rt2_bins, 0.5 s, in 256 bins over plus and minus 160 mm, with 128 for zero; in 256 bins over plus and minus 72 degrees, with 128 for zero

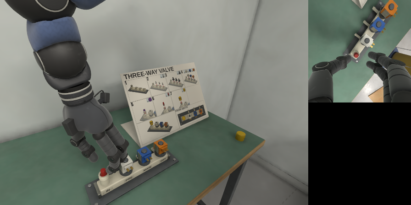R 703 25 126, -6 -13 -99, -93 -35 10, 44, tips 0 -34 177, 15 33 178, -15 31 178. Base. Camera 412 152 439, 60 -66 -45, -73 -68 2

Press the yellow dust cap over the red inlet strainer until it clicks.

0 96 43 139 130 127 125 176 128 128 128 128 128 128 128 128 128 128 128 128
